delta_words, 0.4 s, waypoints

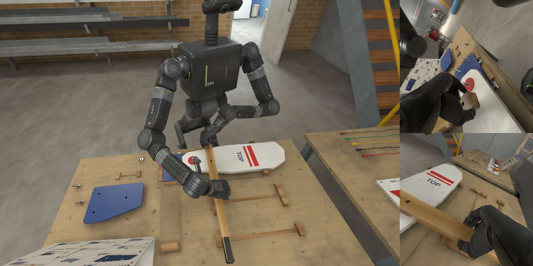R 78 756 403, -4 97 26, 99 0 15, 29, tips 15 24 124, 21 68 125, 4 67 126, -12 67 122, -28 65 109. L 45 753 666, 4 97 -26, 98 1 19, 20, tips 14 -21 124, 15 -70 125, 6 -43 70, -10 -40 62, -21 -40 56. Base. Camera 863, 0 70 71, 100 0 0

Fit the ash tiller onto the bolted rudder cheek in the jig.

R left 4 near 1 tipaway 0 close 14t499540483i499478492m500488495r500495498l500497499 L left 4 near 1 tipaway 1 tipright 1 close 15t504463486i507538483m500500495r500500496l500500497 B456408502
